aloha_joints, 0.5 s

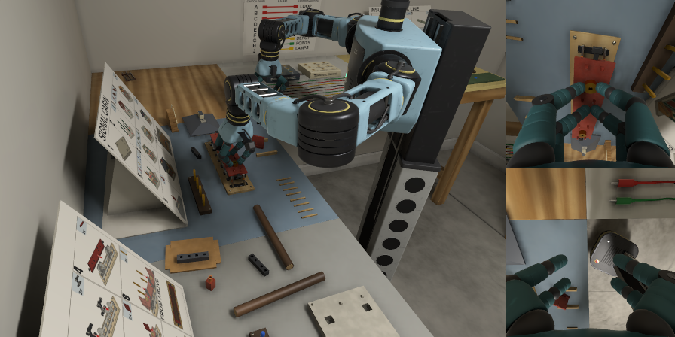R joints 79 58 -78 130 -93 95 44, 364 -177 100, 0 0 -100, -89 -46 0, 57, tips 19 -37 119, 19 36 119, -19 36 119, -19 -36 119. L joints 96 64 -103 124 -93 69 94, 420 183 68, 12 -19 -97, 83 56 0, 13, tips 19 14 131, 19 -15 131, -19 -8 129, -19 7 129. Torso joints 681. Base. Camera 282 959 588, 8 -81 -58, -99 -13 4
[1.676, 1.115, -1.804, 2.164, -1.628, 1.205, 1.645, 0.12, 0.019, 0.014, 0.131, 0.019, -0.015, 0.131, -0.019, -0.008, 0.129, -0.019, 0.007, 0.129, 1.386, 1.018, -1.370, 2.270, -1.621, 1.666, 0.762, 0.51, 0.019, -0.037, 0.119, 0.019, 0.036, 0.119, -0.019, 0.036, 0.119, -0.019, -0.036, 0.119, 0.681, 0.000, 0.000, 0.000]

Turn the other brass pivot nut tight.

[1.627, 1.020, -1.754, 1.988, -1.363, 1.378, 0.216, 0.00, 0.019, 0.012, 0.130, 0.019, -0.014, 0.130, -0.019, -0.012, 0.130, -0.019, 0.011, 0.130, 1.383, 1.018, -1.372, 2.271, -1.626, 1.663, 0.762, 0.51, 0.019, -0.036, 0.119, 0.019, 0.037, 0.119, -0.019, 0.037, 0.119, -0.019, -0.037, 0.119, 0.682, 0.000, 0.000, 0.000]
